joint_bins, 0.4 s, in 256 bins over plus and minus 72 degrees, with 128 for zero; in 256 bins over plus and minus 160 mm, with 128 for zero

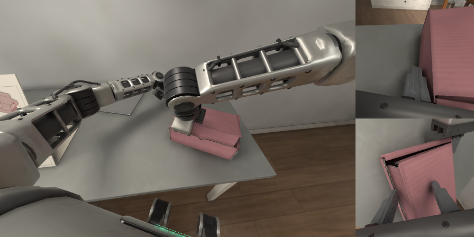R joints 106 3 -103 110 77 -84 26, 382 46 114, 44 -6 -90, 89 -11 44, 60. L joints 68 31 -80 62 135 -65 -87, 526 49 45, -11 -86 -50, -99 13 0, 0. Torso joints 329. Base. Head 15 48. Camera 117 20 421, 65 17 -74, 25 -97 0

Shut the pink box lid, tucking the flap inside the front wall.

120 132 132 120 142 131 114 138 128 128 128 128 128 128 128 0 128 128 128 128 128 128
